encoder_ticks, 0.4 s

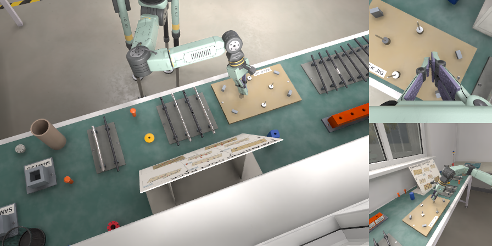R joints 27 102 -75 110 -97 82 56, 716 279 72, 42 24 -87, 49 -87 0, 3. Torso joints 590. Base. Camera 1230 -176 1094, -39 14 -91, 29 96 2
2361,3209,1189,3304,940,2986,2684,3,590,0,0,2048

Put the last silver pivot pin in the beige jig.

2363,3197,1171,3316,922,2974,2692,0,590,0,0,2048
